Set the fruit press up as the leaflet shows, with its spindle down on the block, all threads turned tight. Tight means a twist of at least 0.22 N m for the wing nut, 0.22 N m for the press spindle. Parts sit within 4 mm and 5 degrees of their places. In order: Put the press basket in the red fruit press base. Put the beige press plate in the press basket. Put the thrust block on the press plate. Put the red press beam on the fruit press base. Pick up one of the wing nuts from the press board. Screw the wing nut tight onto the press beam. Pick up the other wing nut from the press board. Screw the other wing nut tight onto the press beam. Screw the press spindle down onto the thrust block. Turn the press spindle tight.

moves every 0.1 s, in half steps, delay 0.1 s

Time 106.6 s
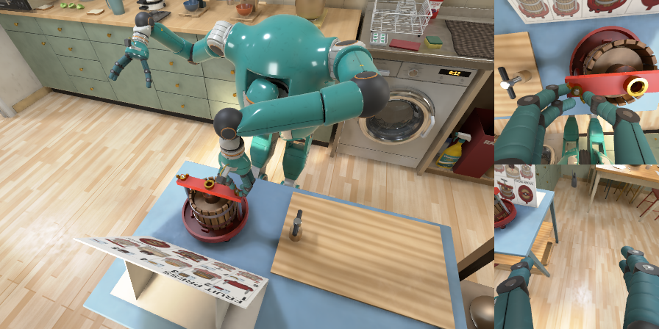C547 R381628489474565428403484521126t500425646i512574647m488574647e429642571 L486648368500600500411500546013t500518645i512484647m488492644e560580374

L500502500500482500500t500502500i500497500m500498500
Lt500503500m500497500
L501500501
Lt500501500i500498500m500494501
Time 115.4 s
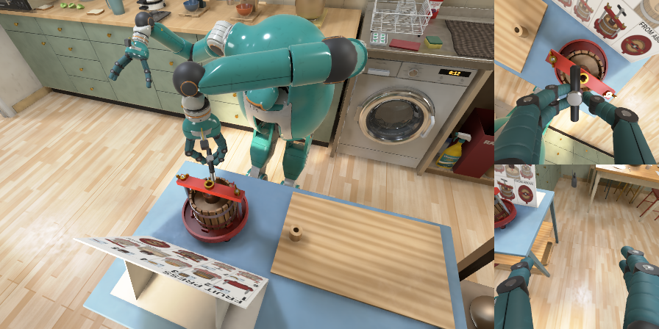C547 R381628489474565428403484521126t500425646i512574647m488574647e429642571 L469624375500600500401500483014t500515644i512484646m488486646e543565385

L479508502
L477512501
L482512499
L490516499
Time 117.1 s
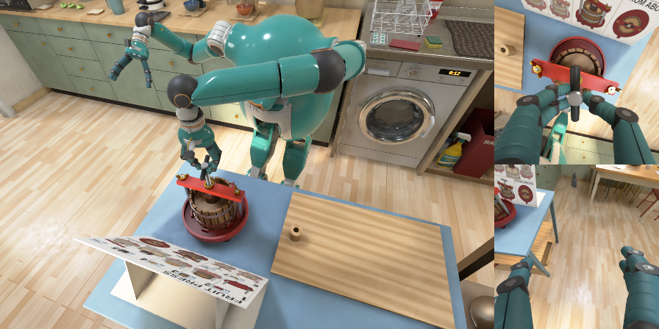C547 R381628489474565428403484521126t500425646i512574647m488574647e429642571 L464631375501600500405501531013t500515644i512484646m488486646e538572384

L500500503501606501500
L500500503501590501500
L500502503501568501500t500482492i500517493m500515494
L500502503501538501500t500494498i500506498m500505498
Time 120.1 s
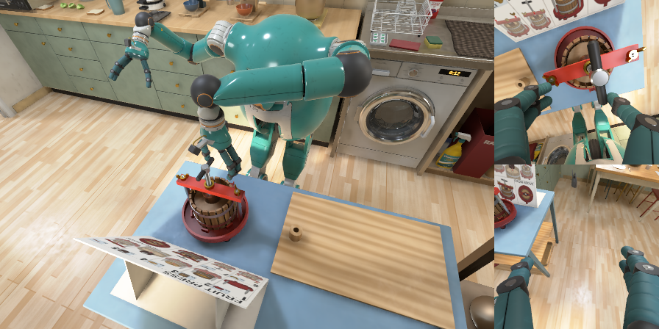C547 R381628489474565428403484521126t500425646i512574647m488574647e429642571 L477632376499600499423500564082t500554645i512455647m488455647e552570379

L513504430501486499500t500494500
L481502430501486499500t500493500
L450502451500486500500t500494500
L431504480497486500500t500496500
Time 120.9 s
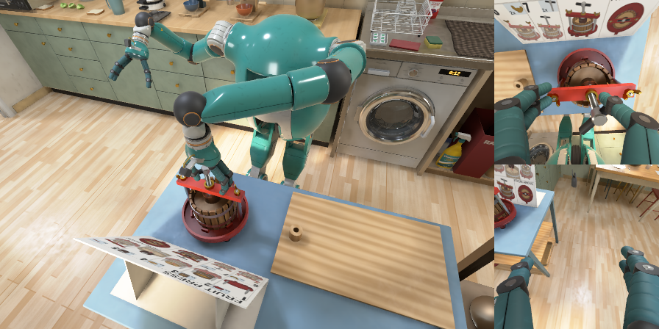C547 R381628489474565428403484521126t500425646i512574647m488574647e429642571 L467633364500600501411500545071t500542645i512455647m488455647e540575382

L532502574499486501500t500504500e541468492
L560502556500486500500t500504500
L576502524501486499500
L578500493501486499500
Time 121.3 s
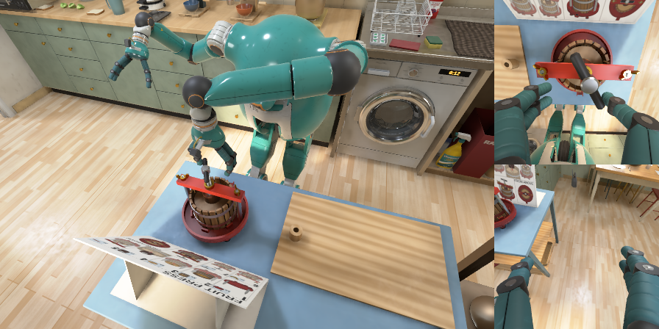C547 R381628489474565428403484521126t500425646i512574647m488574647e429642571 L472634380500600499406500535076t500548645i512455647m488455647e547569381

L562502460501486499500
L536502438501486499500t500497500
L500504429500484500500
L468502435500484500500t500496500
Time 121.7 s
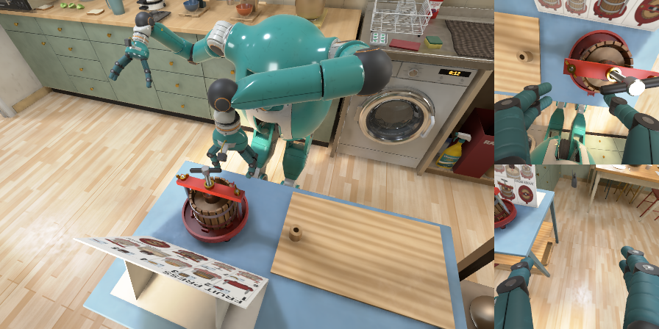C547 R381628489474565428403484521126t500425646i512574647m488574647e429642571 L485634373500600500403500525078t500549645i512455647m488455647e559569378

L441502461500486500500
L426502491500486500500
L429502526497484500500
L442502556497484500500t500502500
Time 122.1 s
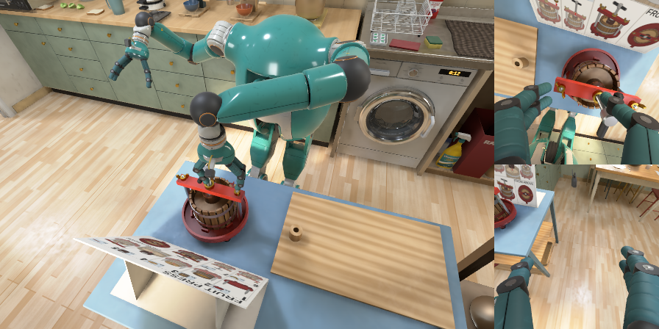C547 R381628489474565428403484521126t500425646i512574647m488574647e429642571 L473635365500600501401500512072t500544645i512455647m488455647e544573381

L471502575499486501500t500503500e479480516
L503502582500486500500t500503500
L538500571500486500500t500503500
L564502549501486501500
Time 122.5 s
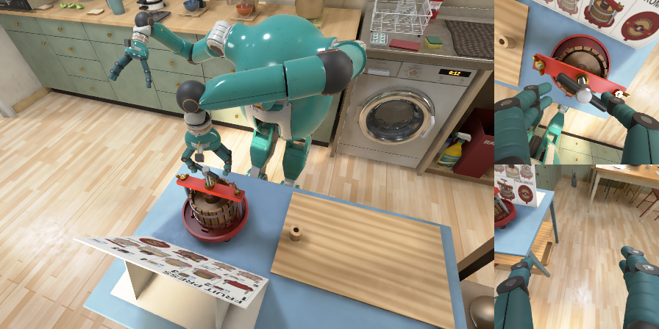C547 R381628489474565428403484521126t500425646i512574647m488574647e429642571 L469635381500600500400500501075t500547645i512455647m488455647e544568383

L576502516501486501500
L573502483501486499500
L551502452501486499500t500498501
L525502433501486499500t500497501
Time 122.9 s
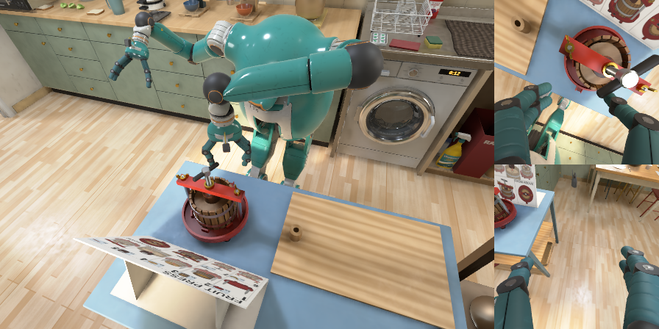C547 R381628489474565428403484521126t500425646i512574647m488574647e429642571 L482636383499600499400499492078t500549645i512455647m488455647e556566380

L488504431501484499500
L458502442500484500500t500497500
L437504474499486499500
L428502507499486499500
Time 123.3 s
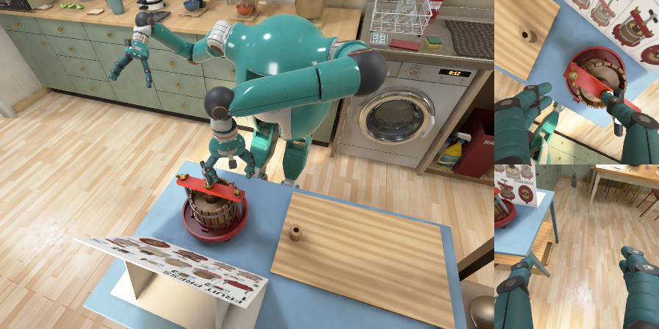C547 R381628489474565428403484521126t500425646i512574647m488574647e429642571 L481636370500600501402500480074t500545646i512455647m488455647e555570378

L438502540499486501500t500502500e440496523
L455502554499486501500t500497500i500504500m500504500
L466500537t500496500i500505500m500505500
L469500510500498500500
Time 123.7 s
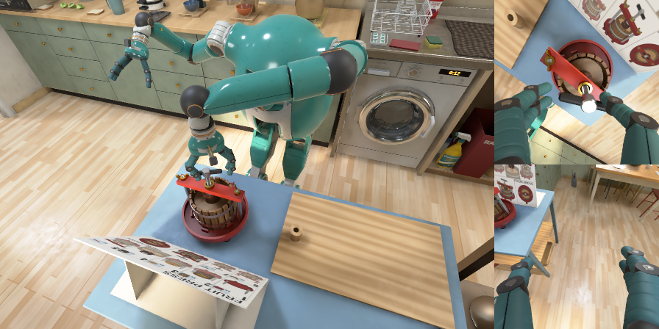C547 R381628489474565428403484521126t500425646i512574647m488574647e429642571 L469637375500600500405500470071t500543646i512456647m488455647e542570383

L480498498t500502500i500505500m500505500
L494500497i500505500m500505500
Lt500497500i500502500m500502500
Lt500486498i500507499m500507499
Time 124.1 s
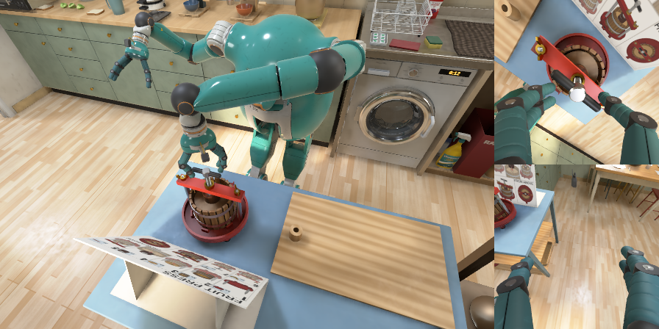C547 R381628489474565428403484521126t500425646i512574647m488574647e429642571 L464637377500600500405500469064t500542646i512462647m488461647e538571385

Lt500495500i500501500m500502500
Lt500493499i500507499m500507499
L500500500500512500500t500503500i500498500m500499500
L503500500500534500500t500503500i500498500
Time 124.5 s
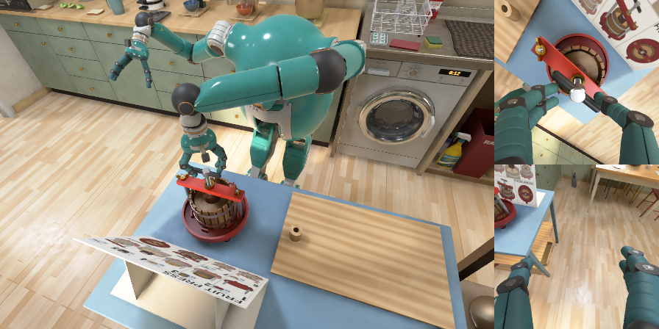C547 R381628489474565428403484521126t500425646i512574647m488574647e429642571 L464637376500600500405500469052t500534645i512466646m488466646e538571385

L503500500500554500500t500504500
L503500503501566501500t500503500
L504500501501572501500
L504500498500572500500
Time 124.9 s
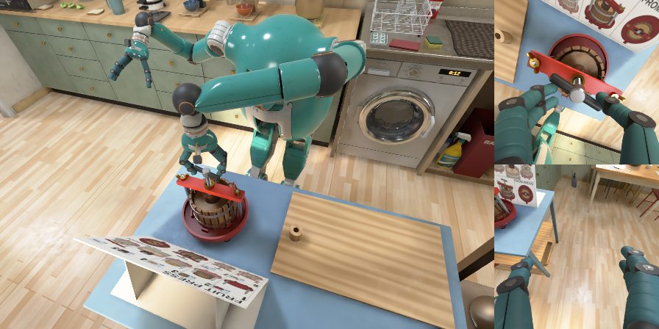C547 R381628489474565428403484521126t500425646i512574647m488574647e429642571 L465637376500600500400500504057t500538645i512464646m488465646e539572383

L503500500500568500500
L503502500500560500500t500499500
L503502500500548500500
L503500500500536500500
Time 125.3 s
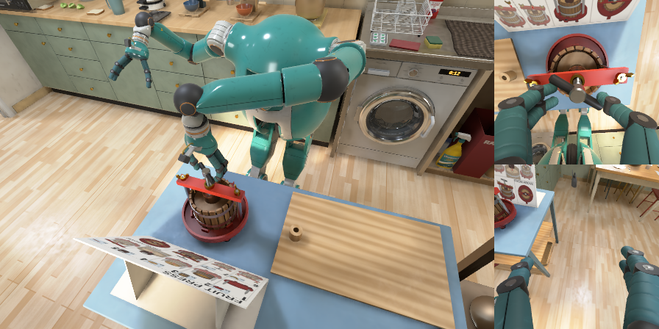C547 R381628489474565428403484521126t500425646i512574647m488574647e429642571 L466637376500600500417500556058t500539645i512464646m488465646e540575382

L503500500500522500500t500495500i500504500m500503500
L501500501500510500500t500492499i500506499m500505499
Lt500491499i500507499m500506499
Lt500493499i500506500m500503500
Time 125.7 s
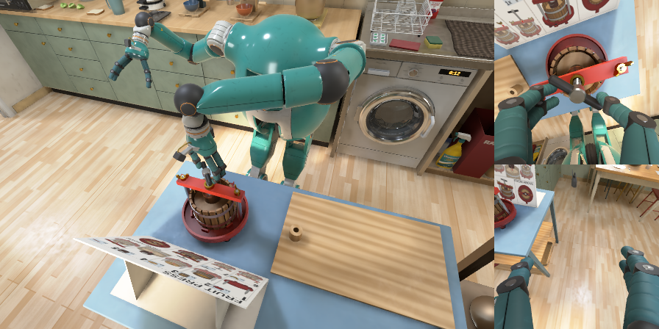C547 R381628489474565428403484521126t500425646i512574647m488574647e429642571 L466637376500600500425500566056t500538645i512464646m488467646e540575382

Lt500495500i500505500m500499501
L503500500500494500500i500504500
L503500500500478500500t500499500i500501500m500495501e500490503
L503500500501476499500t500503500i500497500m500492500
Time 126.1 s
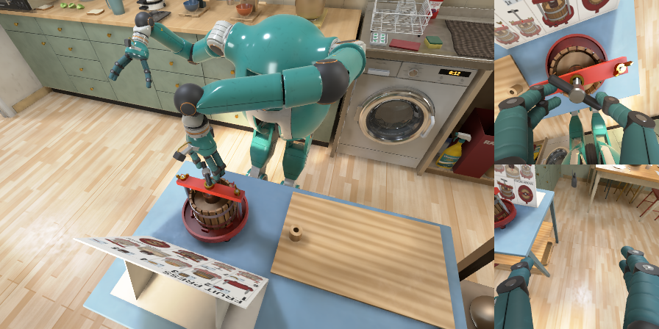C547 R381628489474565428403484521126t500425646i512574647m488574647e429642571 L465637376500600500424500565054t500537646i512464647m488468646e540575382

L503500500500486500500t500505500i500495500m500492500
Lt500505500
hold
Lt500501500
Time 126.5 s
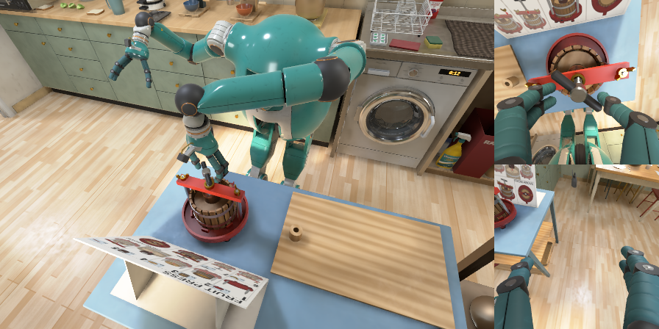C547 R381628489474565428403484521126t500425646i512574647m488574647e429642571 L466637376500600500417500556063t500541646i512461647m488461647e540574382

L499488499t500507500i500492500m500492500
L499468499t500507500
L501452501499500501500i500493500
L507448504497500503500
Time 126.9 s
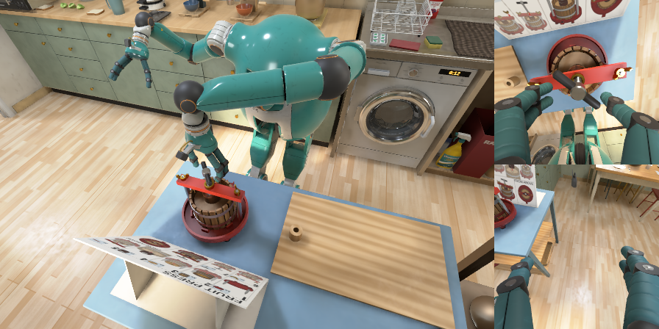C547 R381628489474565428403484521126t500425646i512574647m488574647e429642571 L466634376499600500417500556075t500547646i512455647m488455647e540573383

L512452508495500509500
L519464512491500513500
L526472516485500519500
L532474522484500523500
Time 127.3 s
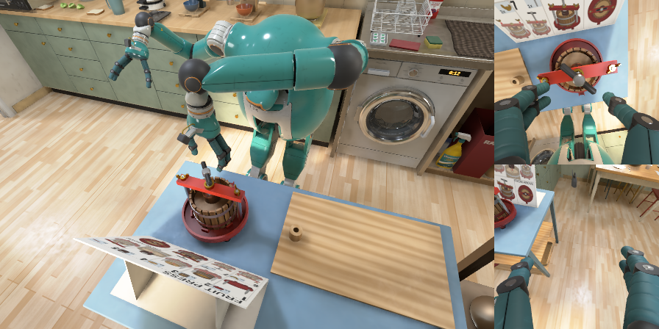C547 R381628489474565428403484521126t500425646i512574647m488574647e429642571 L469623378492599494417497556080t500549646i512452647m488452647e550565382

L535472524484500526500
L535472524484500526500
L532476524484500523500
L528480520487500520500
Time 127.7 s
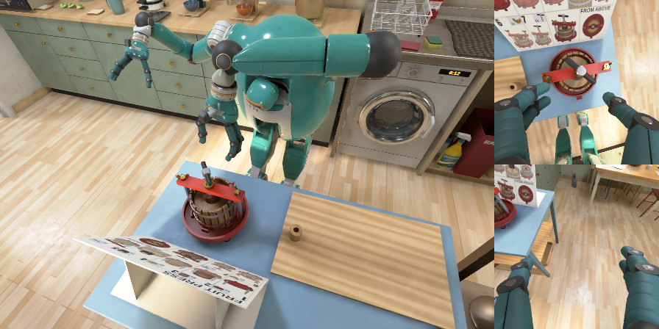C547 R381628489474565428403484521126t500425646i512574647m488574647e429642571 L475618382475595482418489556080t500549646i512452647m488452647e563561381

L523484516489500517500e550484505
L519486512492500514500
L512490508495500509500
hold
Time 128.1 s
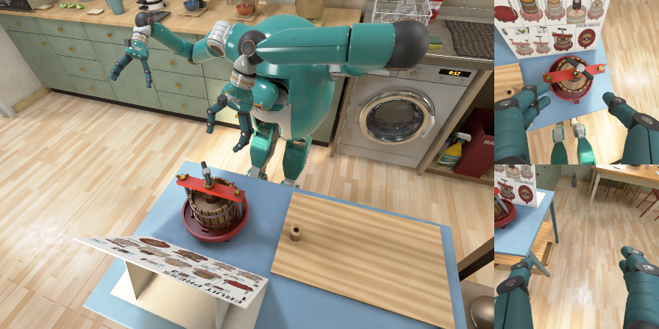C547 R381628489474565428403484521126t500425646i512574647m488574647e429642571 L480614385462589474420483558080t500549646i512452647m488452647e574557382

L500498500
hold
L500500500
L500500500499500501500
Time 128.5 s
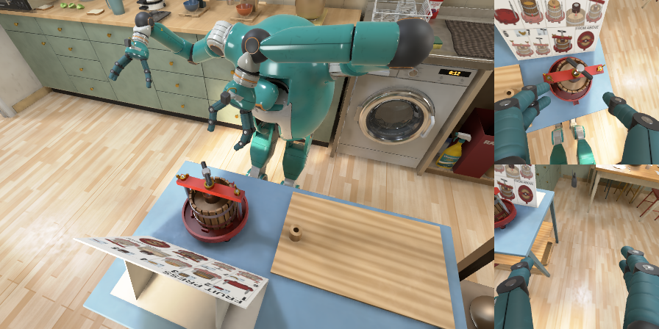C547 R381628489474565428403484521126t500425646i512574647m488574647e429642571 L480613386461588473420482558080t500549646i512452647m488452647e575557382

hold
hold
hold
hold
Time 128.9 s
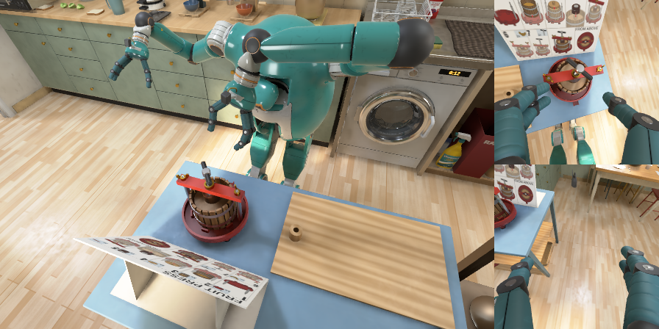C547 R381628489474565428403484521126t500425646i512574647m488574647e429642571 L480613386460587472420482558080t500549646i512452647m488452647e575557382

hold
hold
hold
hold
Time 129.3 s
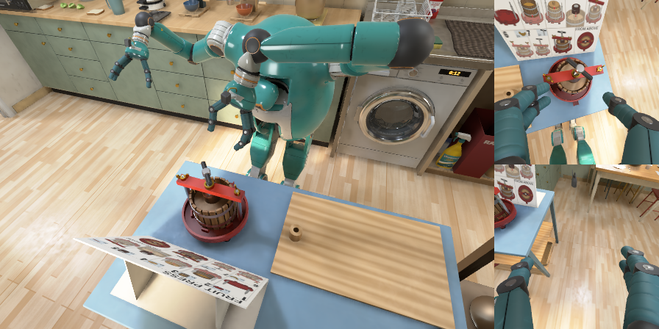C547 R381628489474565428403484521126t500425646i512574647m488574647e429642571 L480613386460588472420482558080t500549646i512452647m488452647e575557382

hold
hold
hold
hold
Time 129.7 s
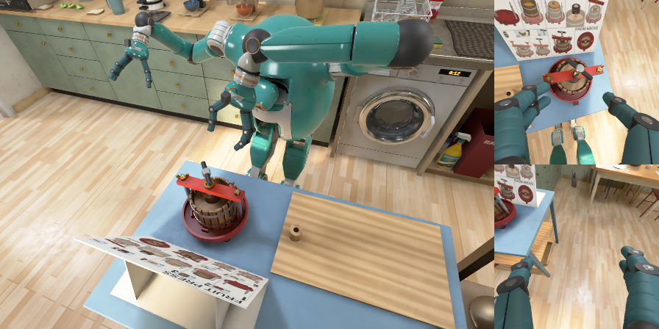C547 R381628489474565428403484521126t500425646i512574647m488574647e429642571 L480613386460588472420482558080t500549646i512452647m488452647e575557382

done
